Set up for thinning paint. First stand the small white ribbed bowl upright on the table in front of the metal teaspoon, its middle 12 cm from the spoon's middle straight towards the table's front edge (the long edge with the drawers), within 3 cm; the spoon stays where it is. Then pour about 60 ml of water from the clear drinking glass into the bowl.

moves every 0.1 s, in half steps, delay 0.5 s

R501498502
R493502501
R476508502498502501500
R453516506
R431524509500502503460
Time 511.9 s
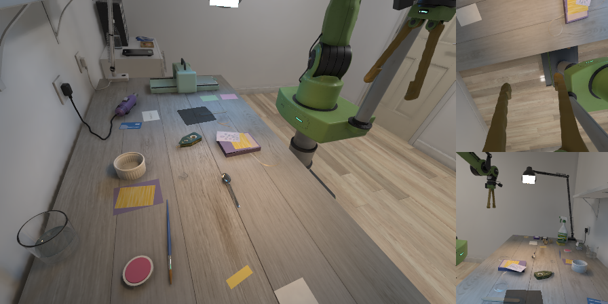C539 R603539368500600500468500595096e618425499

R414528508500504506460
R406530510500504506460
R404530511500502506460
R400532510498502507467
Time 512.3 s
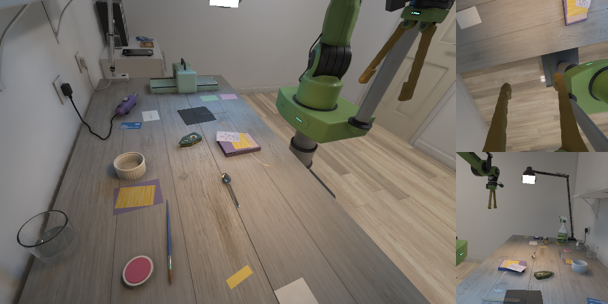C539 R599541368500600500469500595096e619425499

R401532511
R401532511499500508500
R400532510
R401530511501498507500
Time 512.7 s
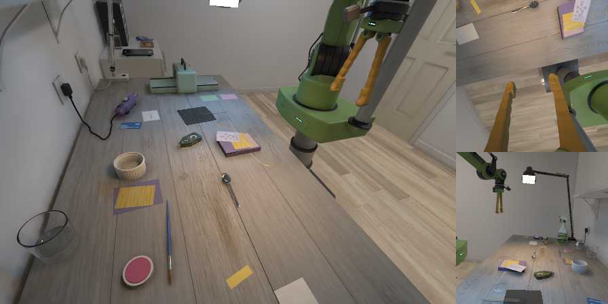C539 R580547370499600499471500596071e623424494

R401530511501498507500
R400532510499496508500
R401530511498496507500
R400530510500496506500
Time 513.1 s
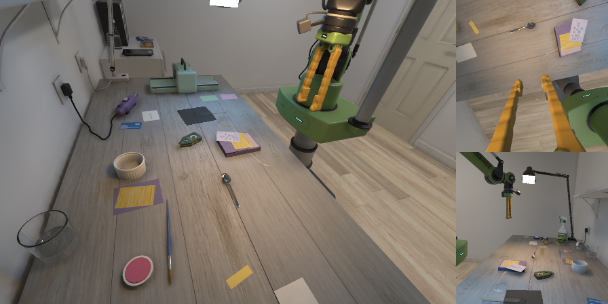C539 R558555372496600498471501596042e623423483

R400532510501494507500
R400532510501494507500
R401530511500496506500
R399532508500496506500
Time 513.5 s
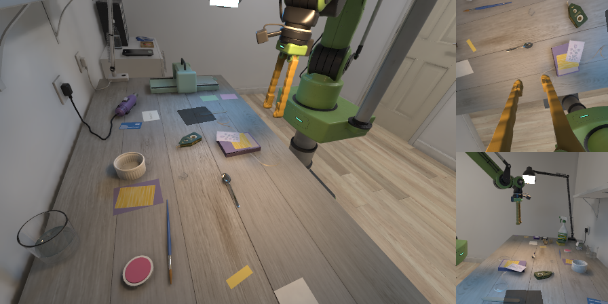C539 R536562374493600497469501595042e616422471

R400532507500494506500
R402530508500494506500
R400530507498496507500
R399532505498498507500
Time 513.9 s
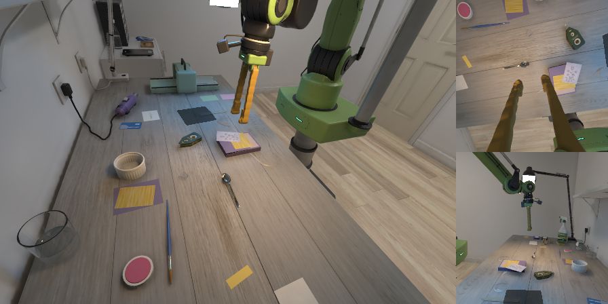C539 R514569377491600496465501594042e605423459

R400532504500498506500
R402530505500498506500
R402530505500498506500
R402530505500498506500
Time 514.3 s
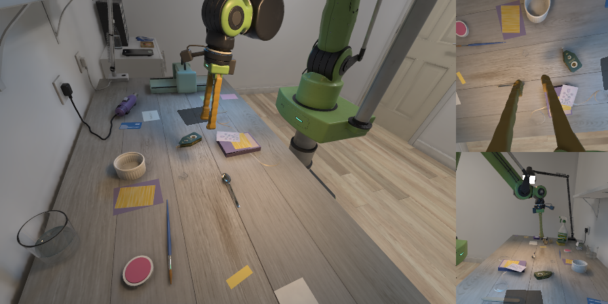C539 R492577378489599494461501592042e590426450

R402532503500496506500
R402532505500496506500
R407528506500498506500
R413526503498498504500
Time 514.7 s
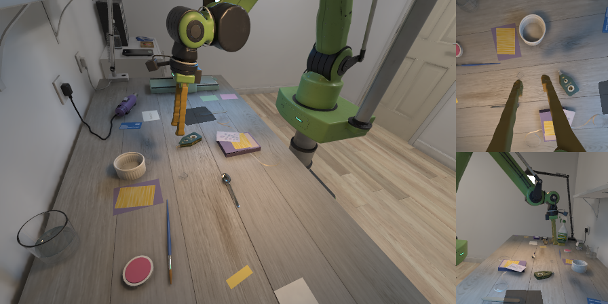C539 R470584379486599493460501592042e574432443

R433520502498496504500
R456512501
R477506501
R490502501500500503500
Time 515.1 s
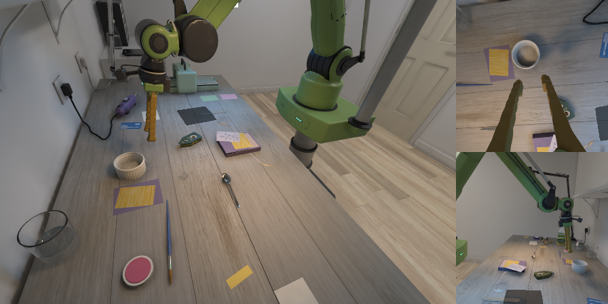C539 R448592380484598492458500591042e559441438

hold
R500496500
hold
R501498502
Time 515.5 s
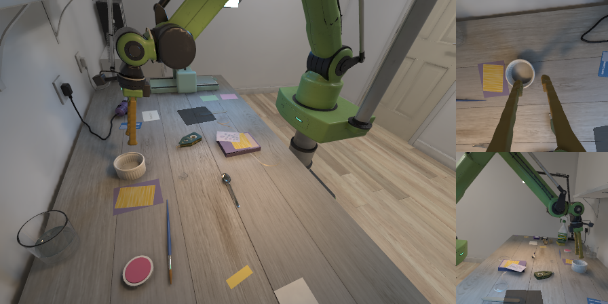C539 R435596380482598491456500590042e548448436

hold
hold
hold
hold
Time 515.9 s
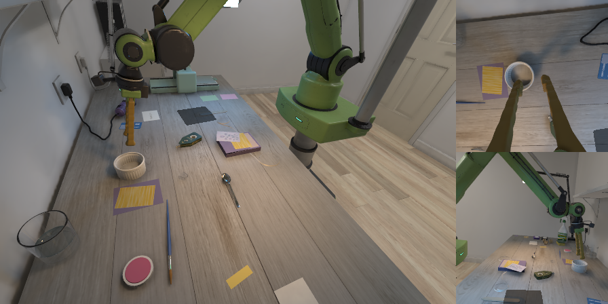C539 R434596380481598491456500590042e547448436

hold
R503494500
hold
hold
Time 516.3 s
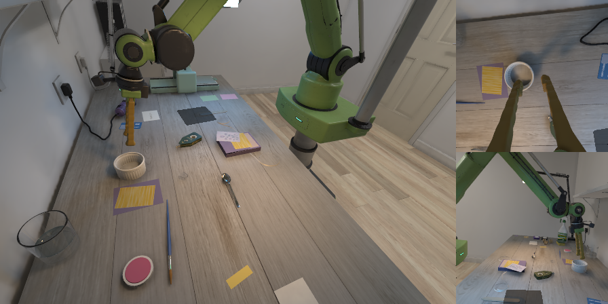C539 R434597380481598491456500590042e547448436

hold
R500512500
R497528500
R492544499
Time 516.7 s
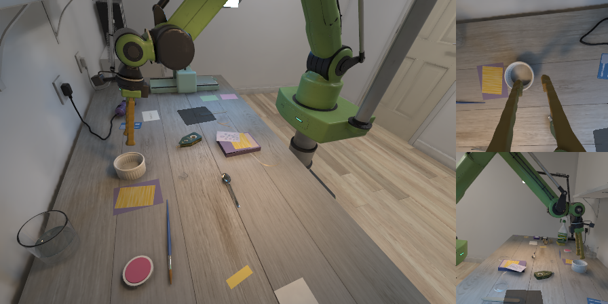C539 R434596380481598491456500590042e547448436

R490552498
R489556496
R490552495
R495538497
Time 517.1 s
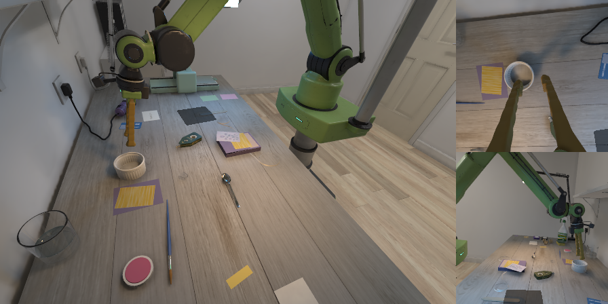C539 R434598380481598491456500590042e547449436

R496524498
R499512498
R500504500
hold
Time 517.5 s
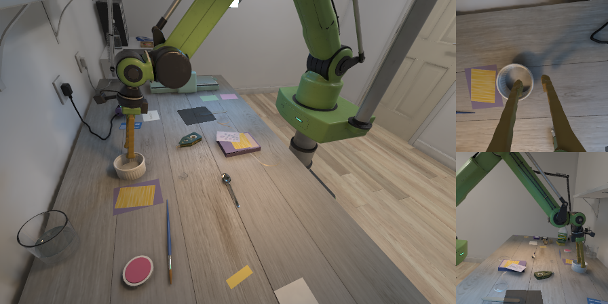C539 R431610380481598491456500590042e540455433

R500500500
hold
hold
hold
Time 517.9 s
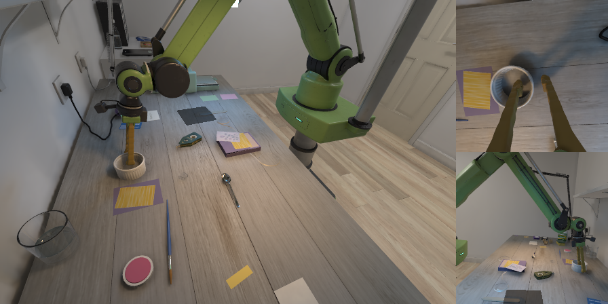C539 R430615379481598491456500590042e536459431

R503496500500500500460
R501496502500500500460
R501498502500500500460
hold
R502498499500500500462
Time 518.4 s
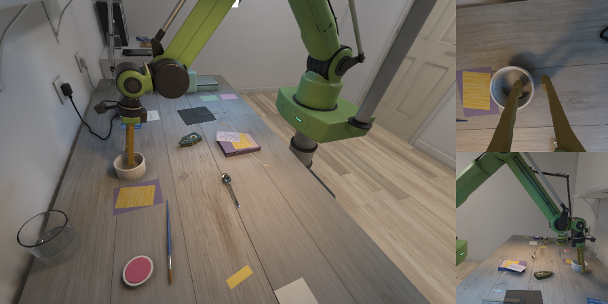C539 R430616379481598491456500590042e536460431

hold
hold
hold
hold
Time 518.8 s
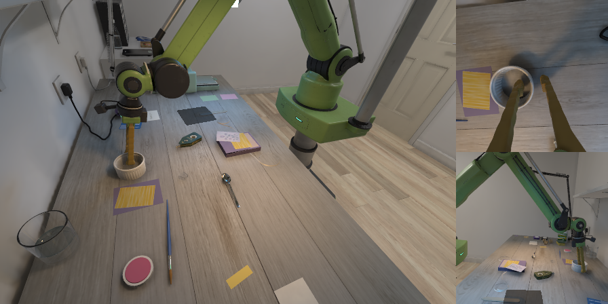C539 R430616379481598491456500590034e536460431

R501496502
hold
hold
hold
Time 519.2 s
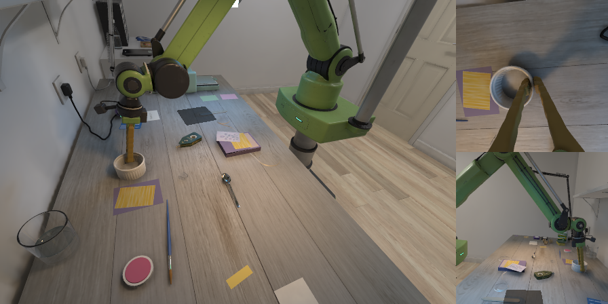C539 R430616379482598491456500590005e536460431

hold
R508482501
R517464498498498501500
R536446496498496501500
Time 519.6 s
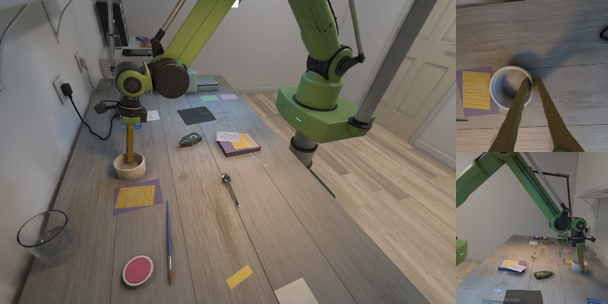C539 R430616379482598491456500590004e536460431

R554438493500492500500
R579448490500486500500
R595468487499482498500
R599484486499478498500
R602494486499476498500
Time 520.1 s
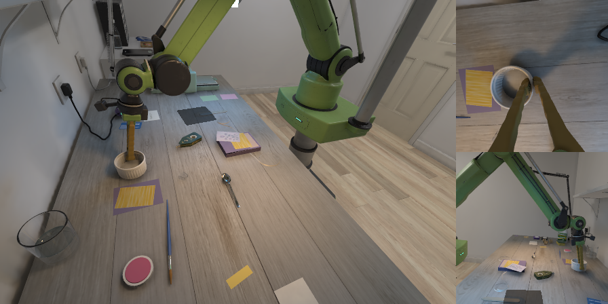C539 R432612379481598491455500589004e538457431

R605498487499476498500
R605498487500476500500
R605498487502476499500
R605496487500474497500
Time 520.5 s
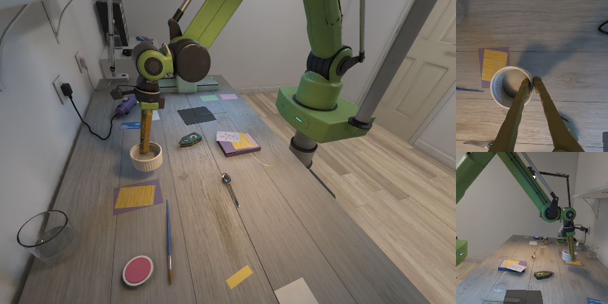C539 R448603377482598489447500585004e551447434

R605498487499474498500
R606498485499474498500
R606498485500472497500
R602496486500472497500
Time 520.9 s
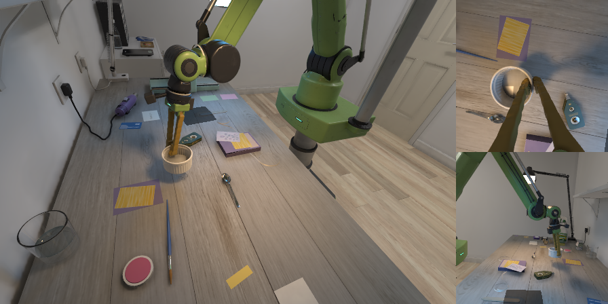C539 R470602374484598486432499574004e561440435

R605498487499472498500
R605498487499470498500
R597504487500472497500
R585512488500476497500
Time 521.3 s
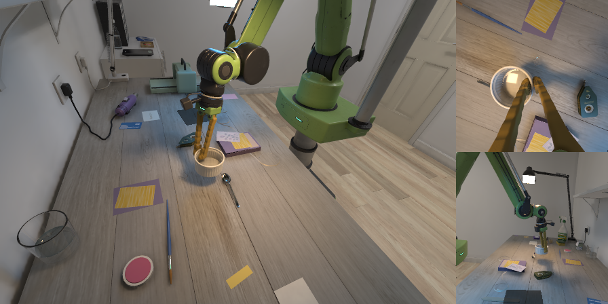C539 R493602371486598483419499559004e571436435

R570526490500480497500
R556538491500484497500
R534540494500490497500
R517532496
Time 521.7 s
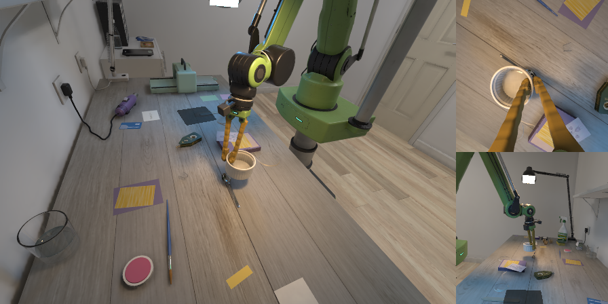C539 R515602368490598481409499540004e581432436

R507516499499498498500
hold
hold
hold
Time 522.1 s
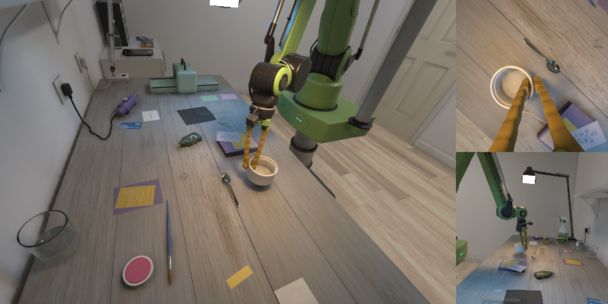C539 R530608367494598480403499526004e582433431

hold
hold
R503500500
R503504500
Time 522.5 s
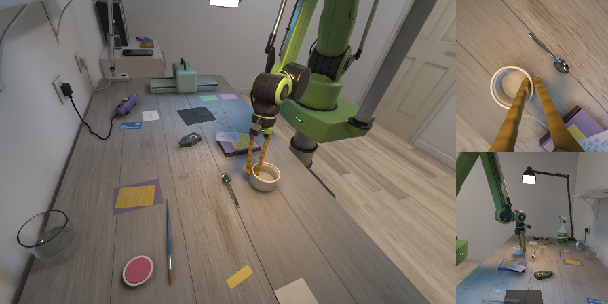C539 R532613366495598479403500524004e579436427

R502506499
R502508499
R503508500
R503506500
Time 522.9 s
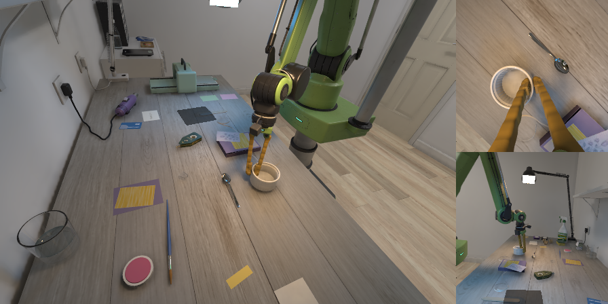C539 R532613366495598479403500524004e579436427

R501506502
R503508500
R501498502500500500500
hold
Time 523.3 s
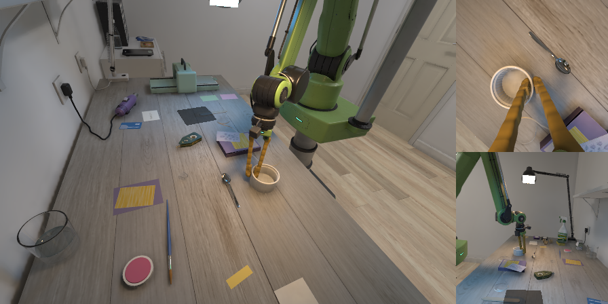C539 R532615366495598479403500524004e577437425

hold
R502498499
hold
hold
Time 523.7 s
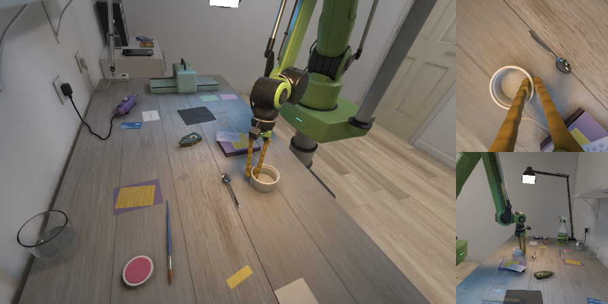C539 R532615366495598479403500524004e576438424

R503498500501500502526
R503496500
R503480500
R502460499500500500540
R499434498498502501540
R490418495497504503540
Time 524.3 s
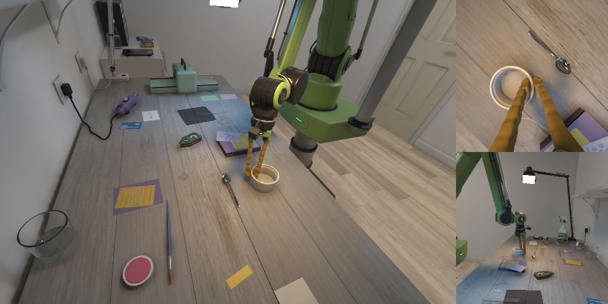C539 R532615366495598479403501524004e576438424

R463428482490508503540
R433452465484514506540
R410478456480520507540
R406494455478522508533
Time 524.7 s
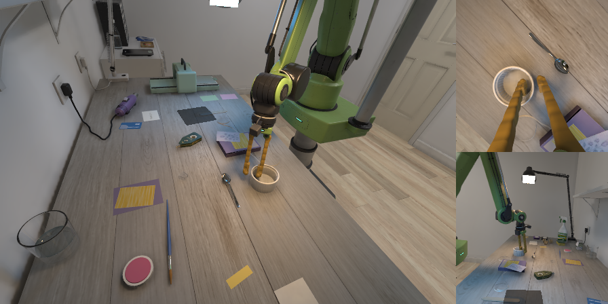C539 R532611366495598480403500524027e580435428

R400500451479520510500
R400502451481520511500
R403500454479520513500
R401502453479520513500
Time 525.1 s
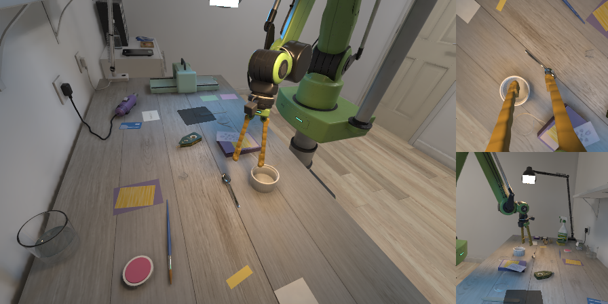C539 R524597362492596474405500530063e587430439

R403502454481518514500
R401502456481518514500
R401500453481520514500
R401500453480518517500
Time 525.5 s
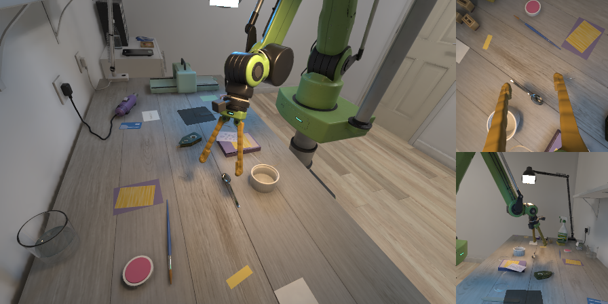C539 R503597351482591462410500544096e578434434

R403500454482518516500
R401500456482518516500
R403502454483518517500
R403502454483518517500
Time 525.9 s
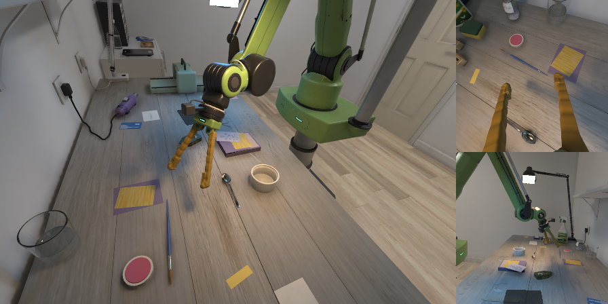C539 R481598341468583453417500556096e568440428

R409500459486516517500
R419500464487514516500
R442500473489510512500
R464498483492506509500
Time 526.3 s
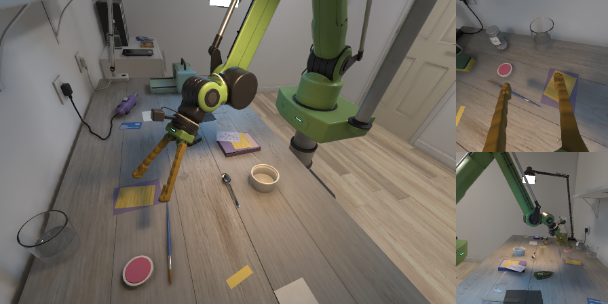C539 R459598331454572448425500566096e558448421

R482496492
R493500495
R499498498498502501500
hold
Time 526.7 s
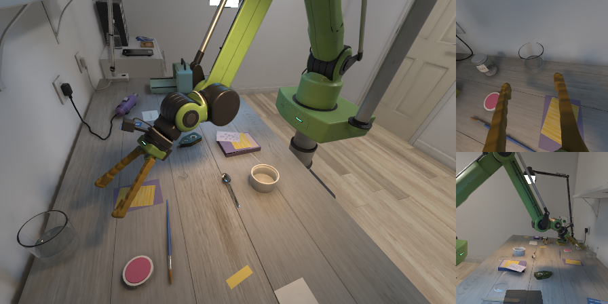C539 R439599321440561447434500575096e549458414

hold
hold
R493506492
R483516483
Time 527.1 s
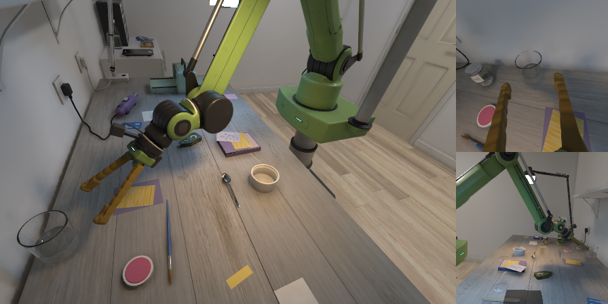C539 R434599319437557447436500577096e547461412

R469528474
R465534469
R464538468
R465536469
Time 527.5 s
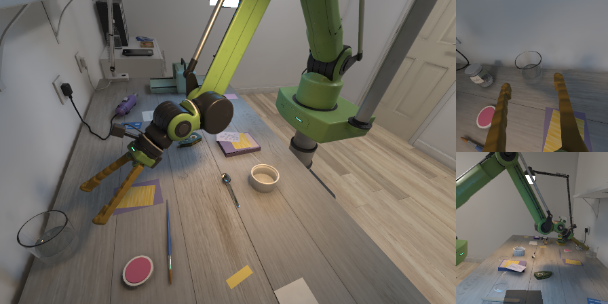C539 R434599319436556447436500577096e547462411

R465534472
R467534473
R476526478
R485516486
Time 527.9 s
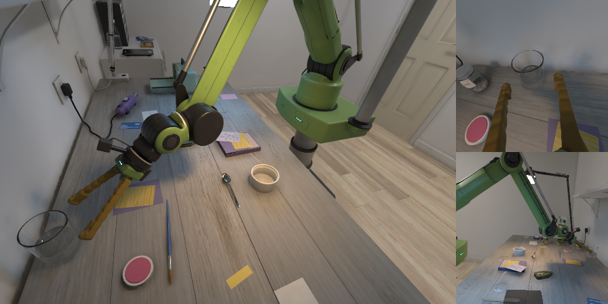C539 R427606313436556447436500577096e542469407

R493506492
hold
R500498500
hold
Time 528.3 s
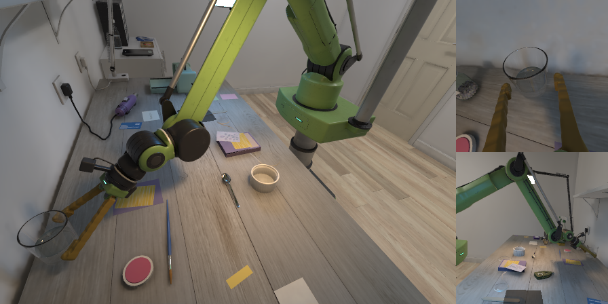C539 R419614306436556447436500577096e536479403

hold
hold
R502498499500500500460
R502498499500500500460
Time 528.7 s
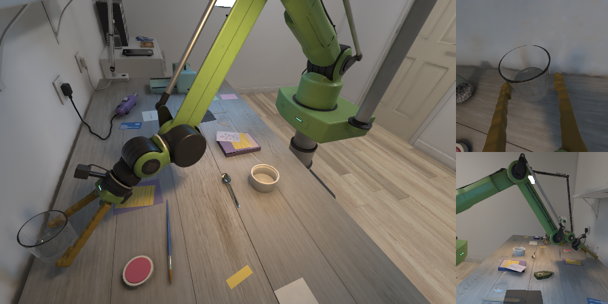C539 R417616305436556447436500577096e535483401

R503496500501500502460
R501496502
R500498500500500500460
R500498500500500500460
R503498500500500500490
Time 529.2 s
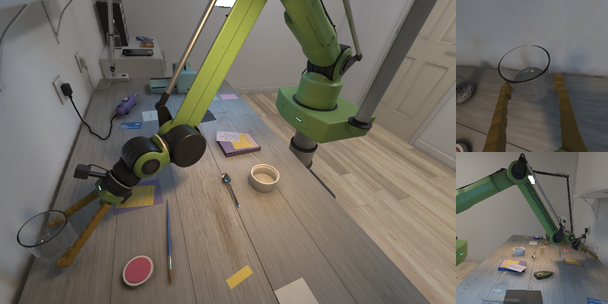C539 R417616305436556447436500577096e534483401

R503498500500500500490
R503498500500500500490
hold
hold
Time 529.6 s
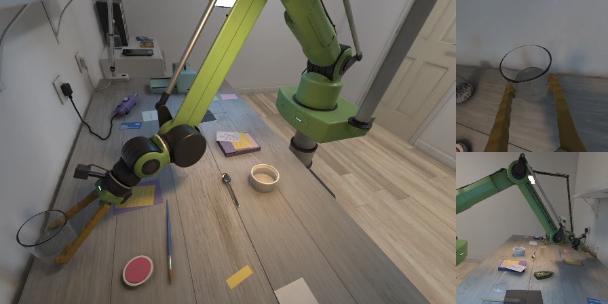C539 R417616305436556447436499577076e535483401

hold
R505482503
R510464505
R519442510
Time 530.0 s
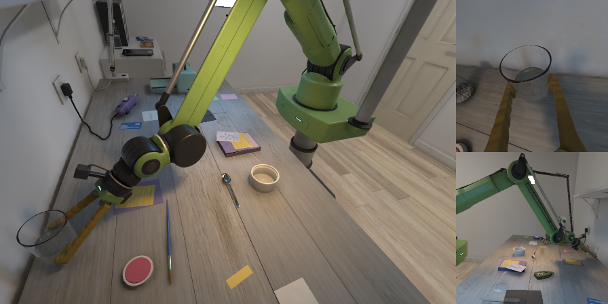C539 R417616305436556447436499577075e535483401

R531430515500498500500
R552428527
R571436539503498497500
R585458546503498495500
